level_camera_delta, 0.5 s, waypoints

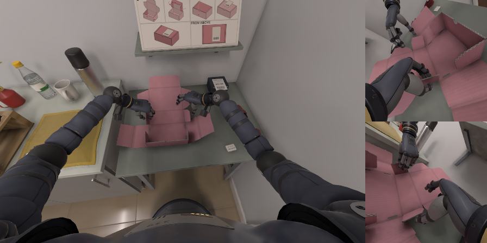R 16 563 501, -29 94 18, -79 -34 51, 83, tips 15 -2 125, 24 96 126, 7 96 126, -10 40 66, -21 39 60. L -199 603 466, -2 99 13, -99 0 -16, 16, tips 15 -30 124, 24 -60 126, 6 -62 125, -10 -40 66, -22 -39 60. Base. Head -3 54. Camera 672, 0 81 59, 100 0 0

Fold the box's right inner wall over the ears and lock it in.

R498540503500500500499t500500500i500500500m500500500r500500500l500500500 L500500500500500500484t500493500i500509500m500510500r500500500l501500499 B500500500 E499500
